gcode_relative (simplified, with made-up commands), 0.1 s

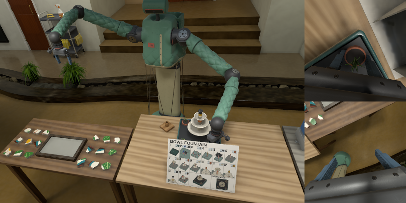R 700 -576 542, 0 0 -100, 0 -100 0, 110. L 811 655 94, 0 0 -100, 81 -58 0, 56. Base. Camera 1815 703 1263, -71 -34 -62, -37 92 -9

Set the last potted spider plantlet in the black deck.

T2 G91 G1 X0.0 Y0.0 Z0.0 A0.0 B0.0 C0.0 S51.3
